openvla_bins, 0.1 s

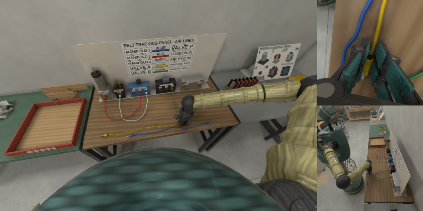R 172 123 864, 0 60 80, -16 -79 59, 13. Base. Head -3 53. Camera 781, 0 -60 -80

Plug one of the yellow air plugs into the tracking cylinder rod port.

129 124 126 128 126 125 0 128 128 128 128 128
